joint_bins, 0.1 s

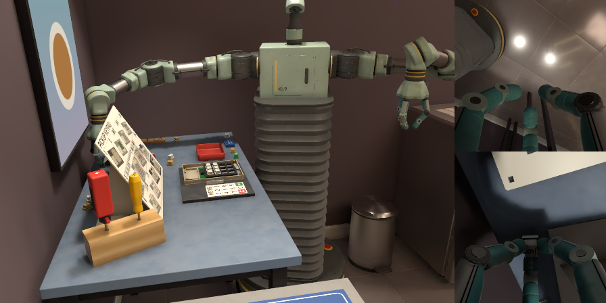R joints 87 79 -100 57 -106 85 68, 412 -707 910, 12 -2 -99, 44 90 4, 12, tips 0 -14 146, 14 8 146, -10 6 145. L joints 82 78 -64 127 -129 133 81, 343 381 1049, 0 0 -100, 17 99 0, 25, tips 0 20 147, 18 -10 147, -18 -10 147. Torso joints 383. Base. Camera 1679 -31 1446, -92 -15 -35, -14 99 -4

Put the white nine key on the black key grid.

134 141 132 152 117 139 135 0 128 128 128 128 128 128 128 128 128 128 128 128 128 128 128 128 45 128 128 128 128 128 128 128 128 128 128 128 128 128
